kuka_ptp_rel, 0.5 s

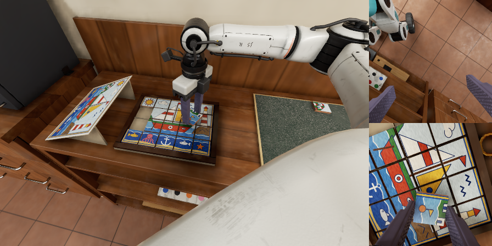R joints 87 52 -88 105 -91 91 31, 452 -250 60, -1 0 -100, 36 -93 0, 55. L joints 168 77 -128 121 -56 115 -134, 280 359 284, 0 0 -100, 0 100 0, 128. Torso joints 361. Base. Head -30 50. Camera 137 -39 466, 56 -32 -77, -50 -87 0

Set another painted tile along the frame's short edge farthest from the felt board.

R: PTP_REL {A1 -0.27, A2 -25.54, A3 -0.06, A4 -22.44, A5 -1.21, A6 -0.08, A7 -17.28}
R: GRIP(45.2)
